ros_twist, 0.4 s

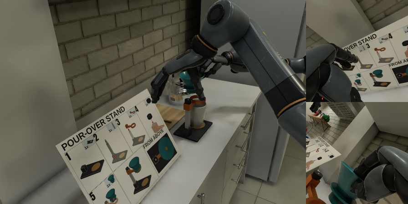R 533 -262 1066, 57 43 -70, 54 44 72, 0, tips 17 44 122, 25 59 124, 6 56 125, -14 64 120. L 574 194 1182, 0 0 -100, -100 0 0, 96, tips 17 13 122, 29 -106 123, 6 -107 125, -18 -107 121. Base. Camera 491 783 1466, 23 -86 -45, -97 -23 -5

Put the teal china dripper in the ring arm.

right_twist: {linear: {x: -0.069, y: 0.022, z: 0.003}, angular: {x: 0.01, y: 0.03, z: 0.04}}
right_gripper: {position: 0.000}
right_thumb: {thumb_x: 0.000, thumb_y: 0.000, thumb_z: 0.000}
right_index: {index_x: 0.000, index_y: 0.000, index_z: 0.000}
right_middle: {middle_x: 0.000, middle_y: 0.000, middle_z: 0.000}
right_ring: {ring_x: 0.000, ring_y: 0.000, ring_z: 0.000}
left_twist: {linear: {x: 0.000, y: 0.000, z: 0.000}, angular: {x: 0.00, y: 0.00, z: 0.00}}
left_gripper: {position: 0.096}
left_thumb: {thumb_x: 0.000, thumb_y: 0.000, thumb_z: 0.000}
left_index: {index_x: 0.000, index_y: 0.000, index_z: 0.000}
left_middle: {middle_x: 0.000, middle_y: 0.000, middle_z: 0.000}
left_ring: {ring_x: 0.000, ring_y: 0.000, ring_z: 0.000}
cmd_vel: {linear: {x: 0.000, y: 0.000}, angular: {z: 0.000}}
